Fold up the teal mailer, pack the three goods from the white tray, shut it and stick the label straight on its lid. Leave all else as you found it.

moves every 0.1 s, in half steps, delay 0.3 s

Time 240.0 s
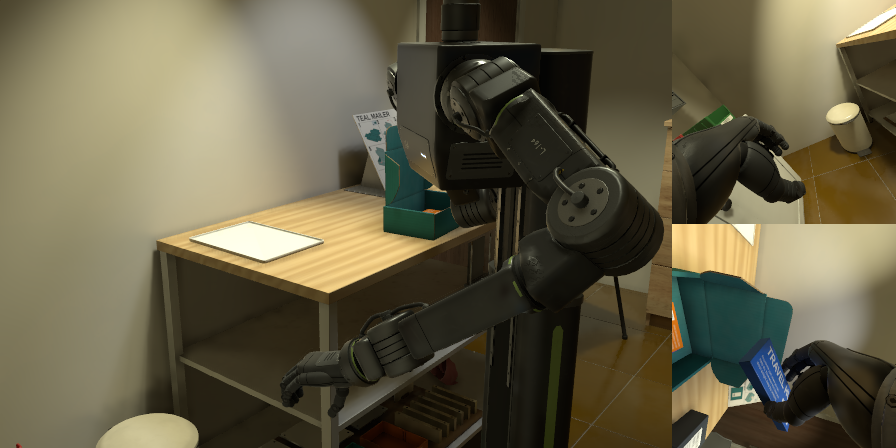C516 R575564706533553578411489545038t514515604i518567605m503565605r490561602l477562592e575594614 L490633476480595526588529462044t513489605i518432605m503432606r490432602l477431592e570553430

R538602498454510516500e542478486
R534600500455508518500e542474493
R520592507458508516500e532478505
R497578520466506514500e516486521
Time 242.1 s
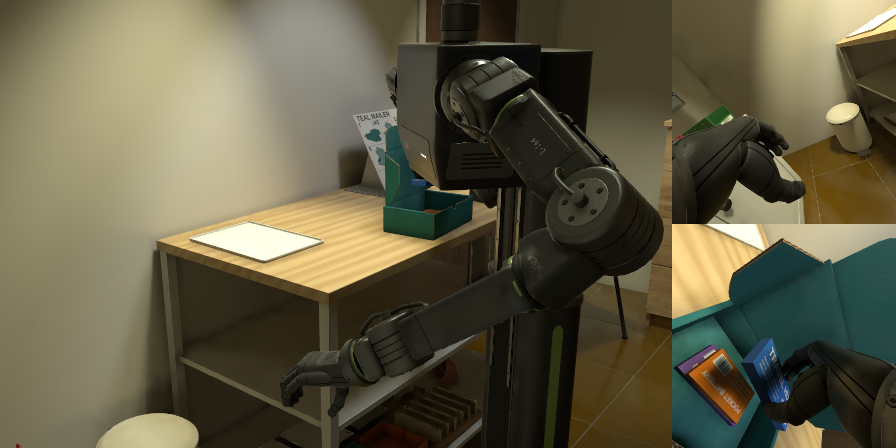C516 R564603721524591535418500558039t513515604i517567606m504565605r490561602l477562592e586584625 L490633476480595526588529462044t513489605i518432605m503432606r490432602l477431592e570553430

R500520500
R500542500
R500574500
R498592501
R498592501t501514497i500488498m500498500
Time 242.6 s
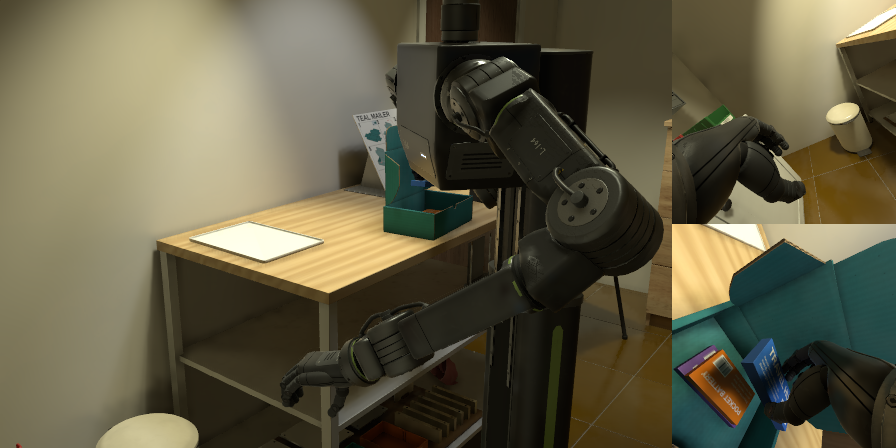C516 R563604721524591535418500558039t513515604i517567606m504565605r490561602l477562592e586585625 L490633476480595526588529462044t513489605i518432605m503432606r490432602l477431592e570553430

R500576500t501516497i500486498
R499550498t502519496m500497500e483514493
R500528500i499485497
Rt502516497i499487498
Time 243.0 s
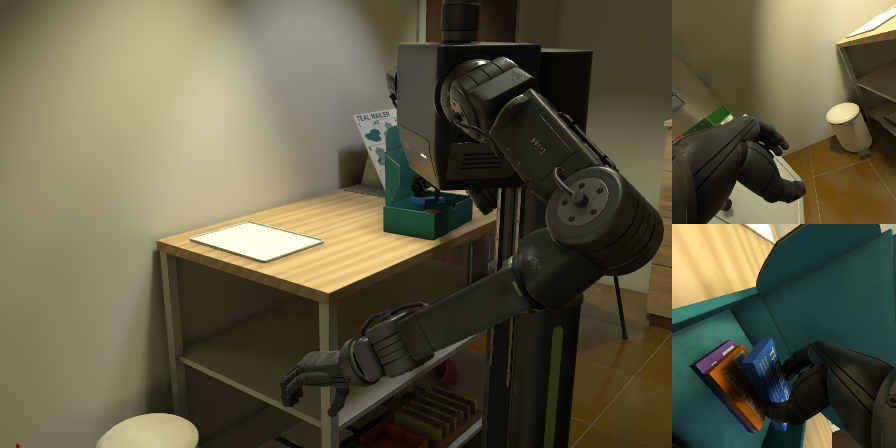C516 R563618721524591535418500558038t513515604i517567606m504565605r490561602l477562592e582588622 L490633476480595526588529462044t513489605i518432605m503432606r490432602l477431592e570553430

R500506500t501514497i499488498m500498500
Rt502516497i500487498
Rt502519496i500486497m501497500
Rt502520495i500485497
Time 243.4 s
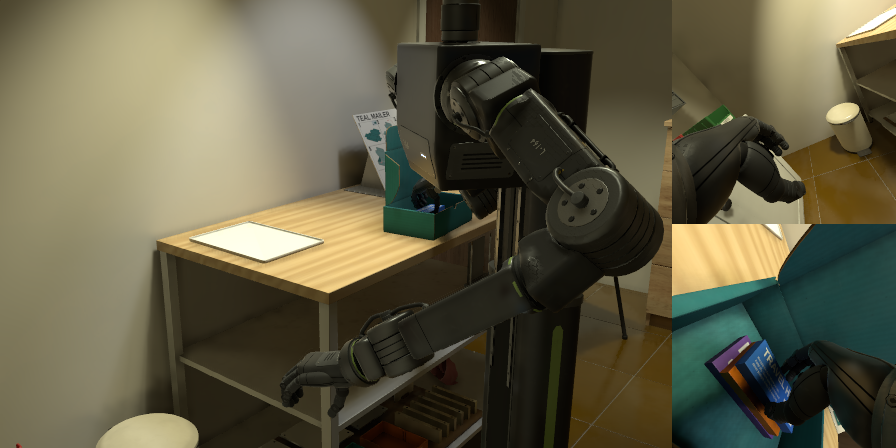C516 R563624721524590535418499558038t513515604i517567606m503565605r490561602l477562592e580590621 L490633476480595526588529462044t513489605i518432605m503432606r490432602l477431592e570553430

Rt502515497i500489498m501498500 Lt500503500i500498500m500497500r500497500l500497500
Rt500505499i500496500m500499500 Lt500508500i500492500m500492500r500492500l500492499
Rt500499500i500501500m500501500r500501500l500501500 Lt500514500i500487500m500487500r500487500l500489497
Rt500499500i500501500r500502500l500502500 Lt500517499i500485500m500484500r500484500l500488495
Rt500498500i500502500m500503501r500503500l500503500 Lt500515498i500486498m500485499r500486500
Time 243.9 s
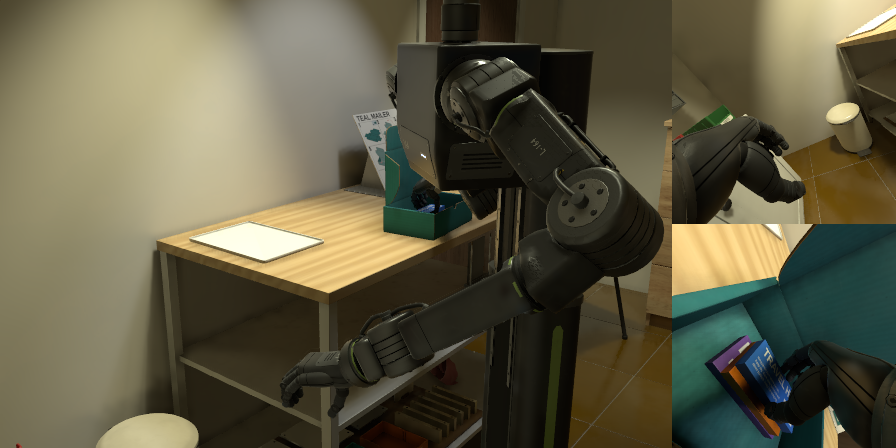C516 R563624721524590536418499558038t513515604i518567605m503565604r490561602l477562592e580590621 L490633476480595526588529462045t513489605i518432605m503432606r490431602l477430592e570553430

Rt500498500i500502500m500504501r500503500l500503500
Rt500493500i500506500m500508501r500507500l500507500 Lt500504499i500496499l500494497
Rt500489500i500510500m500514501r500514500l500512499 Lm500499500
Rt500485500i500514500m500517500r500516500l500515497 Ll499495497
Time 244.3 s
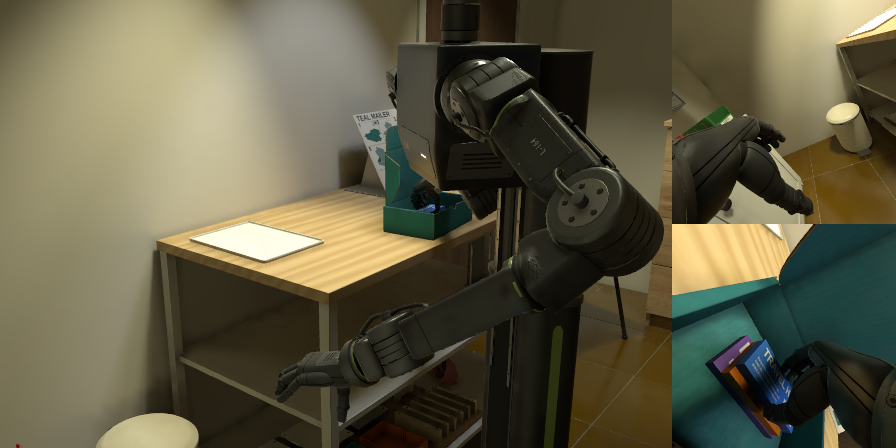C516 R563624721524590535418499558042t513513604i518569605m503565604r490562602l477564592e580590621 L490633476480595526588529462080t513507604i518415605m503415606r490414602l477419589e570553430

Rt500488500i500510500m500511500r500514499l500511497
Ri500504500m500504500l500507497
Rr500504500
Ri500499500
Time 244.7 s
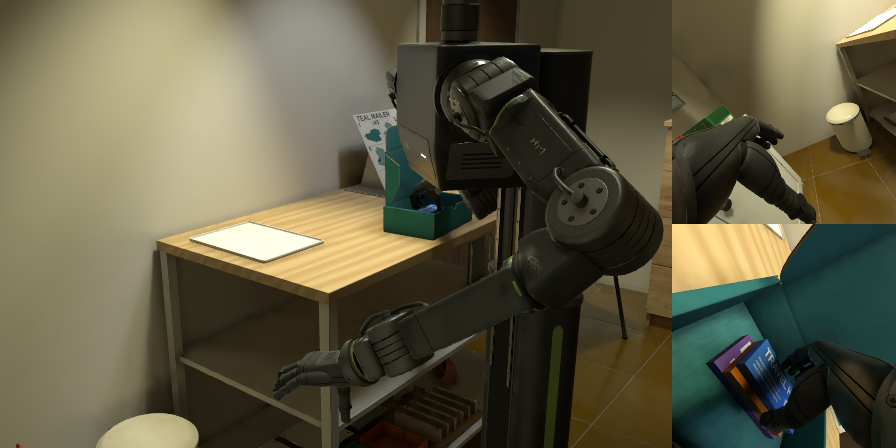C516 R563625721524591535418500558065t512502605i518580606m503580605r490576603l477577591e580590621 L490633477480595526588529462081t513511603i518411604m503410605r490410602l477413586e570553430

hold
hold
R500498500
R500496500
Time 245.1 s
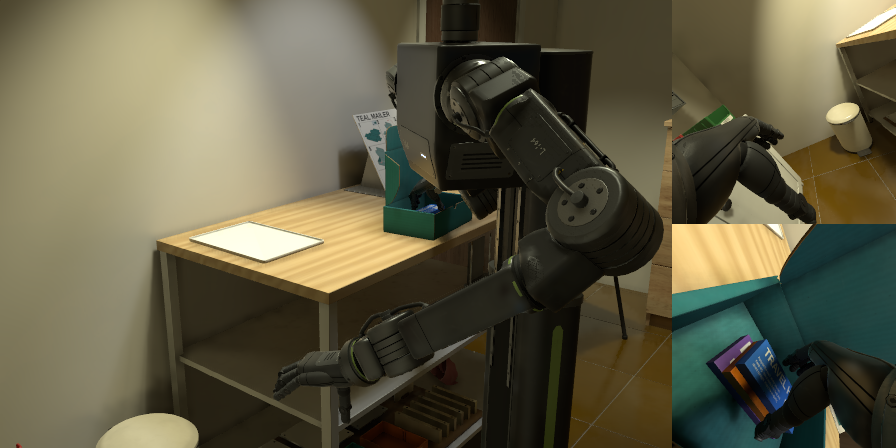C516 R563624721524591535418500558076t512495605i518583606m503584605r490584602l477583588e580590621 L490633476480595526588529462081t513511603i518411604m503410605r490410602l477415587e570553430

R500488500
R500478500
R500458496
R501442486
R504426466
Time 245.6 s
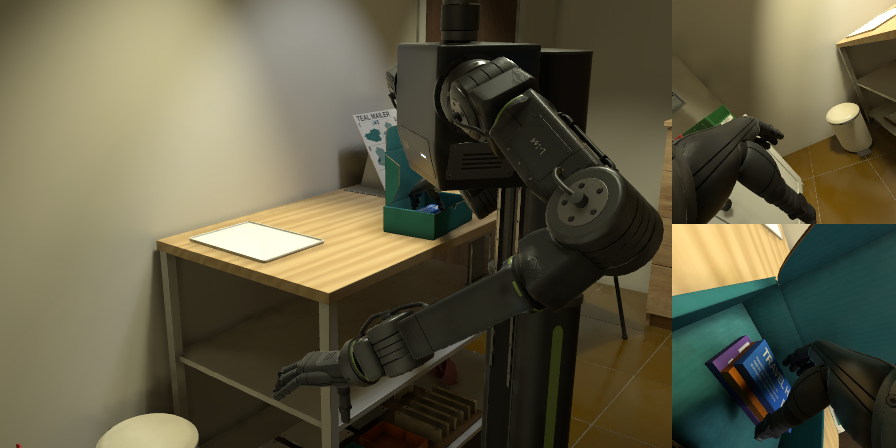C516 R563623721524591535418500558076t512495605i518584606m503584605r490584602l477583588e580590621 L490633476480595526588529462081t513511603i518411604m503410605r490410602l477414587e570553430

R507420446e525490466
R510424431e507504455
R512434425e486518453
R510452438e473526462
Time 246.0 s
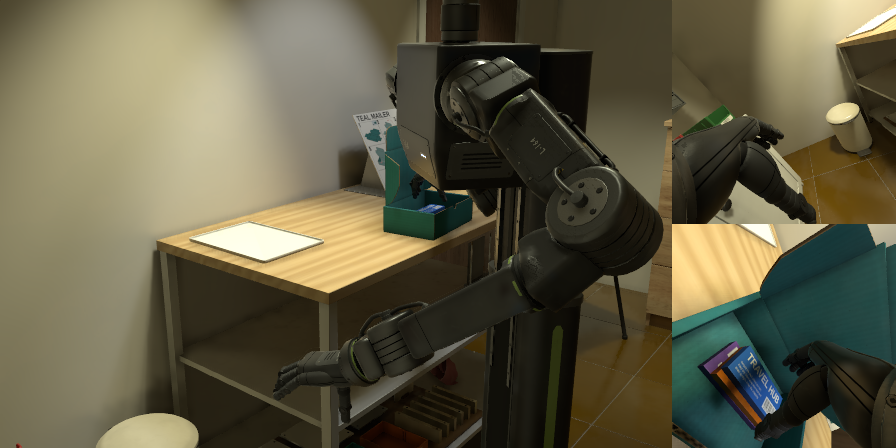C516 R564613717524590535418500558076t512495605i518584606m503584605r490584602l477583588e583588620 L490633477480595526588529462081t513511603i518411604m503410605r490410602l477414587e570553430

R505468454e469524476
R503484476e476516490
Re486508496
hold
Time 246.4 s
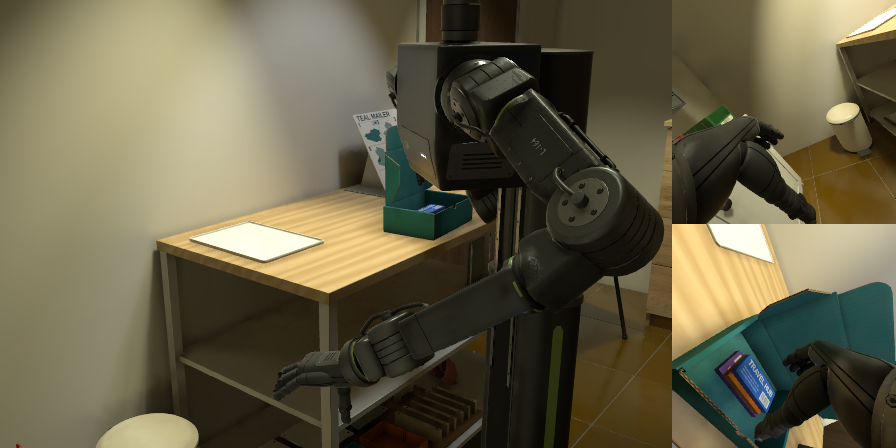C516 R566602706524590535418499558076t512495605i518584606m503584605r490584602l477583588e583590612 L490633476480595526588529462081t513511603i518411604m503410605r490410602l477414587e570553430

hold
hold
hold
L498500501
L497500499
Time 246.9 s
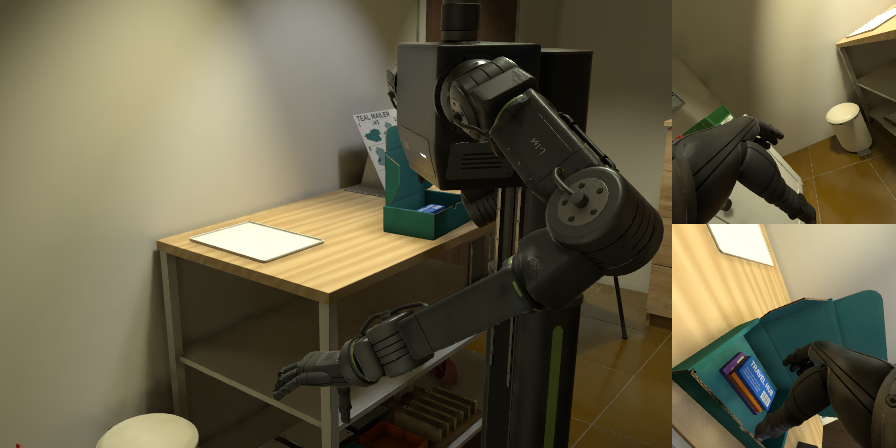C516 R566601703524591535418500558076t512495605i518584606m503584605r490584602l477583588e580592611 L490633476480595526588529462081t513511603i518411604m503410605r490410602l476413586e570553430

hold
hold
L498500501
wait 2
R500496500 L500496500
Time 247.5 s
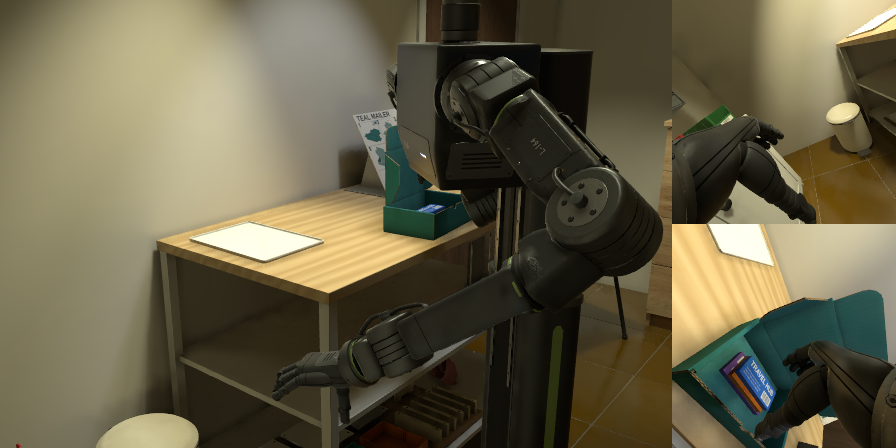C516 R566601703524591535418500558076t512495605i518584606m503584605r490584602l477583588e580592611 L490633476480595526588529462081t513511603i518411604m503410605r490410602l476413586e570553430

R500486500e500486500 L500486500e500486500
R500470500e500470500 L501470502e500470500
R498454501e501454502 L499454503e500454500
R498440501e503446505 L499440503e498440496
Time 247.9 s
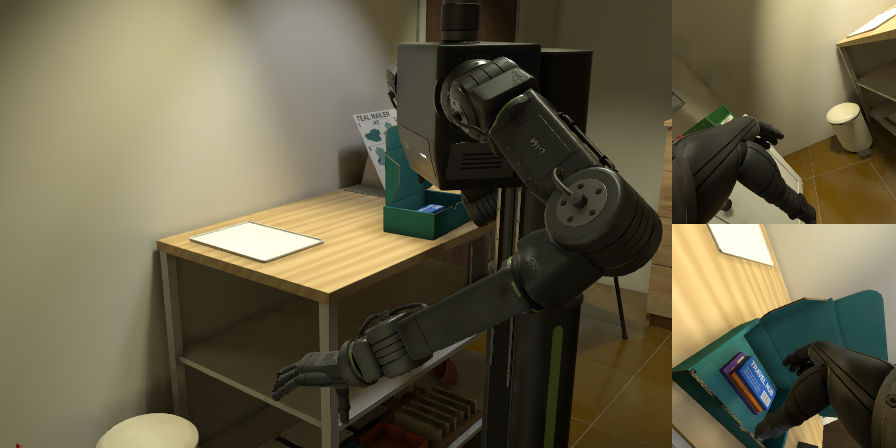C516 R566601703524591535418500558076t512495605i518584606m503584605r490584602l477583588e580592611 L489633476480595526588529462081t513511603i518411604m503410605r490410602l476413586e570553430

R499438503e503444505 L498436501e498438496
R501440502e502444504 L500438500e498438496
R501446502e501446502 L500444500e500444500
R500448500e500448500 L500448500e500448500
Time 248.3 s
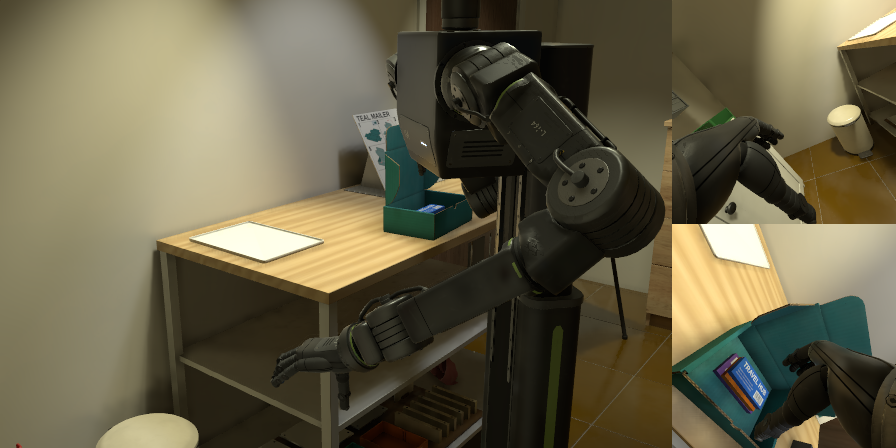C516 R566594703524591535418500558076t512495605i518584606m503584605r490584602l477583588e580585611 L489626476480595526588529462081t513511603i518411604m503410605r490410602l476413586e570546429

R498450501e500450500 L498450501e501452502
R498450501e500450500 L498450501e500452500
R498452501e500450500 L498450501e501452502
R498450501e500450500 L500450500e500450500
